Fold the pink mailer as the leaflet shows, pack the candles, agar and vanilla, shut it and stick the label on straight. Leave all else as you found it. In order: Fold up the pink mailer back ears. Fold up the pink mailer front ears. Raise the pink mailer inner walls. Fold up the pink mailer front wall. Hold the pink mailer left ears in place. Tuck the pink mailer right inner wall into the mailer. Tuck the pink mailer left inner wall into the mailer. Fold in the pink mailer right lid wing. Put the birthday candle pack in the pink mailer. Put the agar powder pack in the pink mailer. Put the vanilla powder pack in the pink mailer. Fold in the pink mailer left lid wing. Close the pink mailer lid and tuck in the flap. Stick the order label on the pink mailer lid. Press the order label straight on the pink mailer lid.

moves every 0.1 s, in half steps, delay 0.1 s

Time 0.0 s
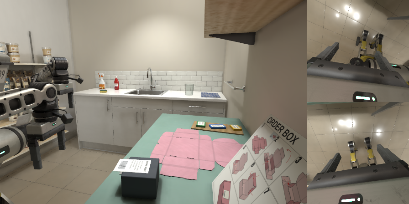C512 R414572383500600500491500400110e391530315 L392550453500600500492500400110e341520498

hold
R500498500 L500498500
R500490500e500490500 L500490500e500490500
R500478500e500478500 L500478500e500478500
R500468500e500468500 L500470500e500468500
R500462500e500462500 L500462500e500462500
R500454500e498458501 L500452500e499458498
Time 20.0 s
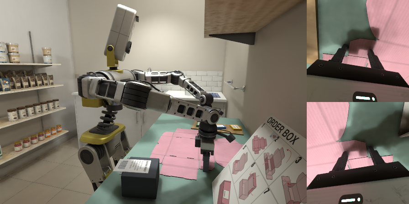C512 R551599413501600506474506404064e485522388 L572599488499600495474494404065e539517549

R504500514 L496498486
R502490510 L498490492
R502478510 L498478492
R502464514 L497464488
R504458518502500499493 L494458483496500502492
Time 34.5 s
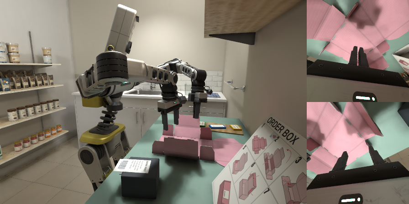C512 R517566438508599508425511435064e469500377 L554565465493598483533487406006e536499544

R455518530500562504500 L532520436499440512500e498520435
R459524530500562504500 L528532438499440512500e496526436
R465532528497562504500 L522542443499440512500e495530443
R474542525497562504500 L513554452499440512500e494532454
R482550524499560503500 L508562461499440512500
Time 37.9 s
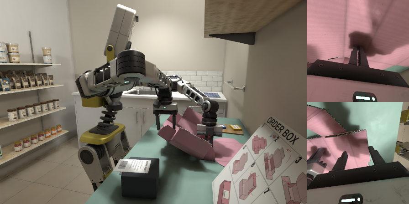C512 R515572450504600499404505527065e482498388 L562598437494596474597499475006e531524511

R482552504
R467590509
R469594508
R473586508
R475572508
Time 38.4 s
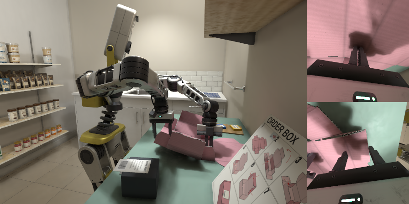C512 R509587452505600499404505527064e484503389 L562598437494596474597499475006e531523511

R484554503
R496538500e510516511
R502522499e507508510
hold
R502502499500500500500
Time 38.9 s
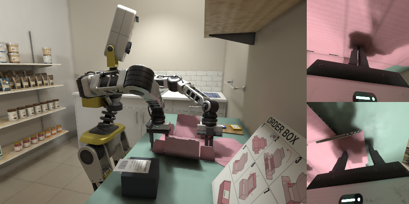C512 R506598453506600499404506527063e488510391 L562598437494596474597499475006e531524511

hold
R502500499
R509500496
R517502494
R515502495
R510498498
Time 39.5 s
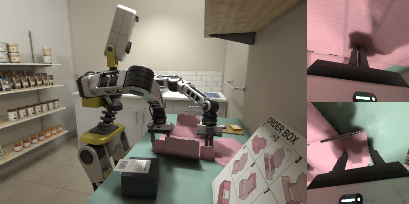C512 R508598452506600499404506527064e487510391 L562598437494596474597499475006e531524511

R512486497
R512470497
R518444496
R523424493
R533416491
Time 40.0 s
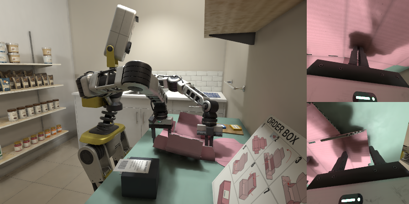C512 R509589452505600499404505527065e486506390 L562598437494596474597499475006e531524511

R541414487499500498491
R549414486e484458499
R559418483499502498487e489462505
R567428482500502500500e494472507
R576438479500500500488
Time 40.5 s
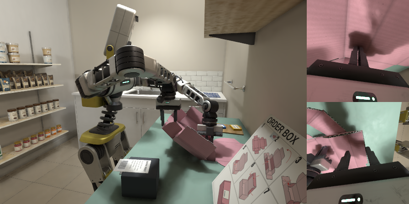C512 R518566449503600499404503527047e481495389 L562598437495596474597499475005e531524511

R580450478500500500500
R578458478501500502489
R580468478502500504500
R576476479502500504484
R543486488
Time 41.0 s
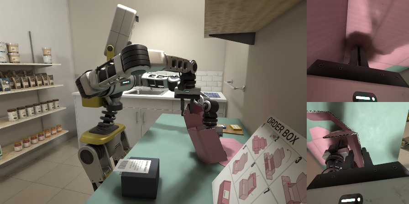C512 R539554443500600500404500527013e485494394 L562598437494596474597499475005e531523511

R505496497499500498490
R492500502499500498500
R492498502
R494496501
R492500502 L495516503
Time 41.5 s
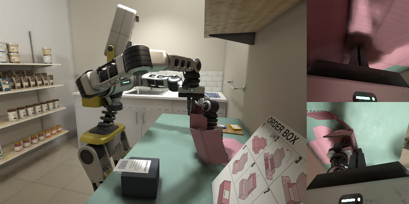C512 R541553443501600500404501527003e486494395 L562598437494596474597499475005e531523511

R469512508 L496510502503502501500
R441526515 L496504500503504501500
R431542517e483502479 L497504499501504502500
R433554518e490508485 L498500501
R440566518e496516486 L500484500
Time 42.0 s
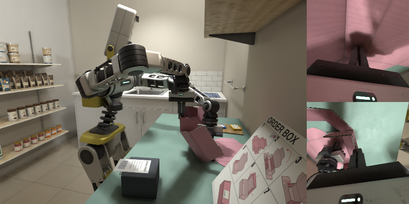C512 R529560446502600500404502527003e483494392 L562598437493597475596500473006e531524510

R447574514 L500462500502500499540
R459578511 L501430506508500498540
R469578508 L503412521515500495540
R480570505 L506422550520500495540
R488558503 L509446580520500495536
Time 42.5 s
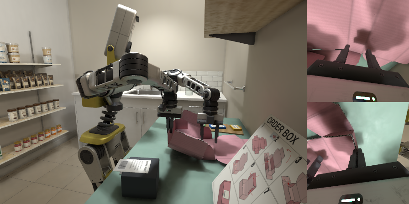C512 R517579449501600500404501527003e484500389 L562583440495598482596500473064e531514511

R495542503 L511466599518500496500e516444561
R498528501 L513480607518500496500e511450566
R500514500 L517490607516500497500
R500506500 L523498604513500498500
L523516591
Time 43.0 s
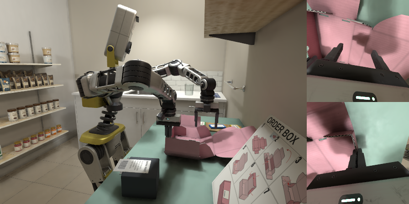C512 R516588450500600500404500527003e486506390 L566576467500600498596500473086e535501528

L523534571
L513530541
hold
hold
hold
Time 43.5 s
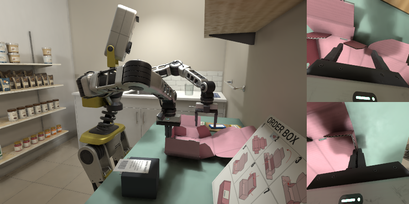C512 R516588450500600500404500527003e486506390 L570580479500600499596500473086e536501539

hold
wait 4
L477506508
L458512513
L476518509
L504520500
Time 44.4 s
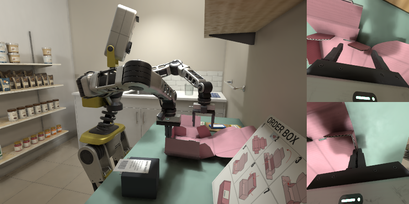C512 R516588450500600500404500527003e486506390 L565582481500600500596500473086e536500541

L504514498
L488502503500502500500
L477492507
L471486509e494476512
L465488510
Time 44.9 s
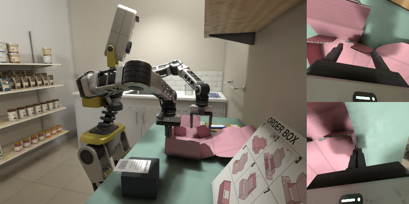C512 R516588450500600500404500527003e486506390 L563584482500600499596500472086e536500543

L463492511501500502497
L463496511
L463500511501500502491
L465506510
L469512508501500502492
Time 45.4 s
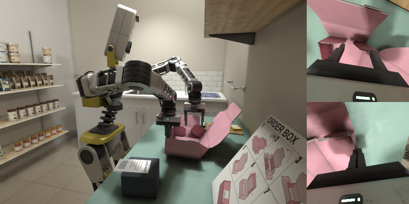C512 R516588450500600500404500526003e486506390 L554581484501600499596499472076e534495547

L471516509
L473520508502500504497
L483520506e504514505
R502500499501502502521 L495520503
hold
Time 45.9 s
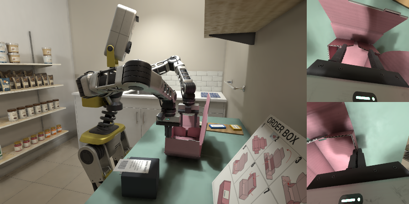C512 R516588450500600500404500526003e486506390 L547583486501600500596499473065e534494549

hold
L499518503
R501492502
R504454503500500500500
R508414498499498498534e479448492
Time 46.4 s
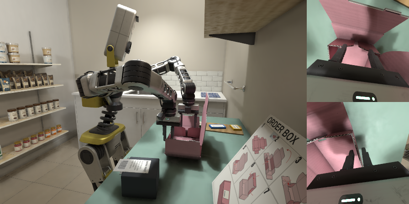C512 R516587450499600500404499527024e486505390 L547583486501600499596499473065e534495549

R506400475498486490500
R502408448493470481500
R497422424490456474500
R499438410489448468500
R504462401487444464500
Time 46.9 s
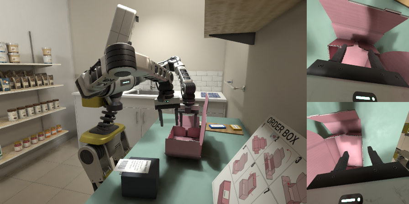C512 R517564440513599497401513507058e472494382 L547583486501600499596499473065e534495549

R510486396486444462500
R517508395487444464500e370558440
R520524398487444464500e371566457
R523532398487442464500
R523538405487444464500
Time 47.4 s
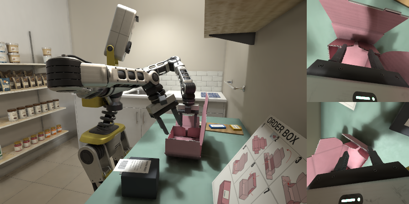C512 R519561412547588503422544456058e438506365 L547583486501600500596499472065e534495549

R532554427486452467500
R540566454490462474500
R529546477493478486500
R512516492497492495500
hold
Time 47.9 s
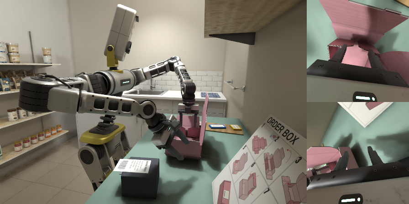C512 R527574395564574517458554427058e425516363 L547583486501600500596499472065e534495549

hold
hold
hold
R504502503
R504502505
hold
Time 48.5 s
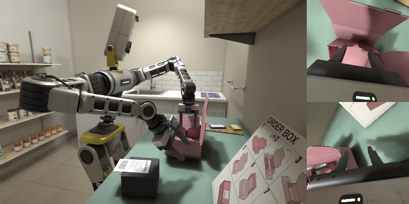C512 R527574396565574518458554427058e425516363 L547583486501600500596499472065e534495549

hold
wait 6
R509520514502496499500
R518540529504492498500
R521548534505492497500
R518540538506492495500
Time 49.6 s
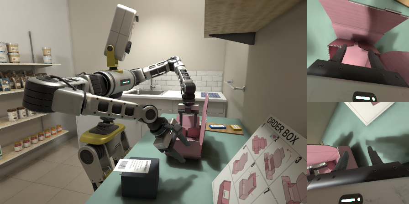C512 R529578399565574521461555426058e429517363 L547583486501600500596499472065e534495549

R521514554511488490500e531500501
R527488571516482483500e535498503
R524482570518484482500e533500504
R519488559516488486500e525506501
R516492552509492491500
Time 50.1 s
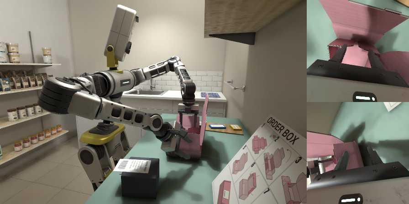C512 R534580414569563536476567430058e438517363 L547583486501600500596499472065e534495549

R514496549505496496500
R514502549
R513506547500498500500
R510504535
R506504522
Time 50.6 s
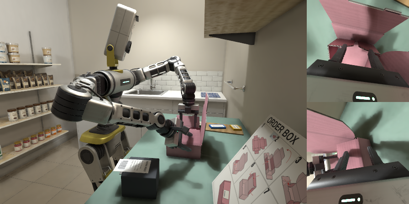C512 R538580428570558542482571432057e445523365 L547583486501600500596499472065e534494549

R506508517
R505514515498500501500
R507518514480500505500
R506522513460500510500
R504524509452500512500
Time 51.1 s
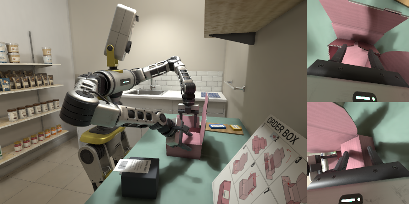C512 R539582432569561539481567428057e450526366 L547583486501600500596499472065e534494549

R503530505453500513496e564488523
R501534502455500512500e566486528
R500532496457500512487
R500528491459500511500
R498526492461500512490
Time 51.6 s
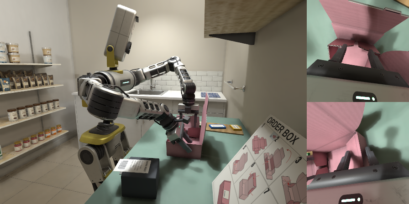C512 R540589433562578508476529407044e466523373 L547583486501600500596499472065e534495549

R500522491465500510487
R502520495473500508500
R502514495485500505497
R500508496495500503475
R499504494
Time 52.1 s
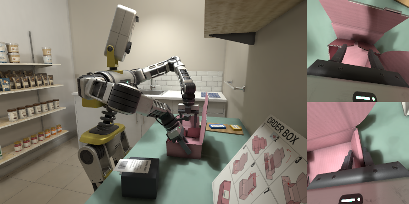C512 R539593432556582486475500403029e477522380 L547583486501600499596499472065e534495549

R499502494
R500500491
R499498489
R499496489
R500500491
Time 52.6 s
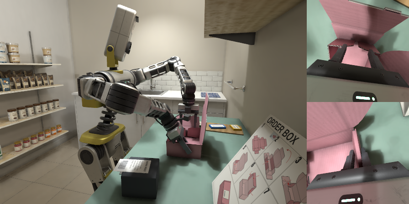C512 R539592431556582487475502403019e475522379 L547583486501600500596499472065e534495549

R499510494
R501518497
R502522499
R502526499
R502534499501500502496
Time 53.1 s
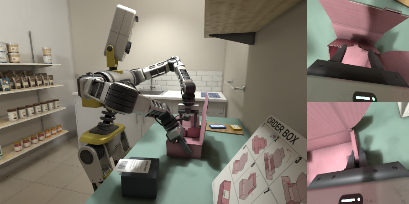C512 R539592430556581486475500403009e475522378 L547583486501600499596499472065e534495549

R500542500
R500550500
R500556500
R499546498502500504504
R499542498501502502492
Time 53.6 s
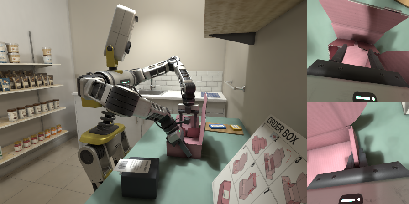C512 R539596430556581486476500403010e476524379 L547583486501600500596499472064e534495549

hold
R502538499501500497510
R502540499501500497505
hold
R501536497498502496500
